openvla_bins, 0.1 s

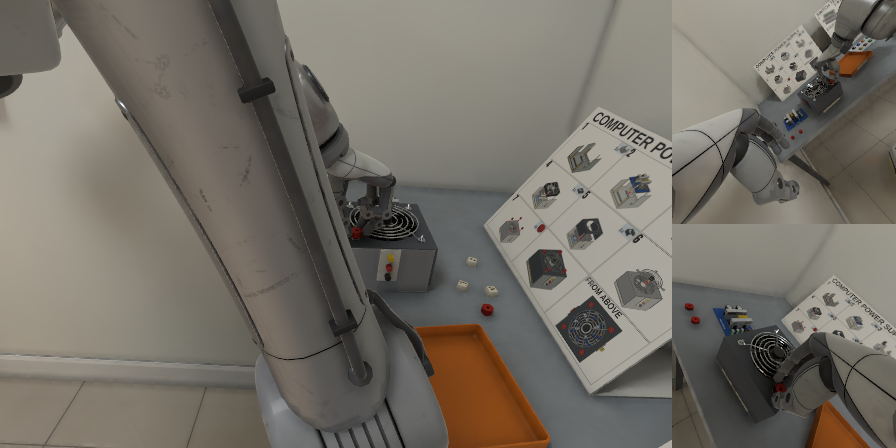R 32 3 650, -3 85 52, 89 -22 40, 14, tips 16 35 135, 26 65 135, 7 65 135, -11 44 71. L -235 -290 799, -6 86 50, -99 -10 5, 49, tips 13 -18 134, 25 -84 135, 6 -84 135, -11 -84 131. Base. Camera 438, 7 -86 -50

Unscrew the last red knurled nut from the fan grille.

128 128 128 129 115 120 29 128 130 128 128 129 128 128 129 128 128 128 128 128 128 128 128 128 128 122 128 128 128 128 128 128 128 128 128 128 128 128 128 128 128
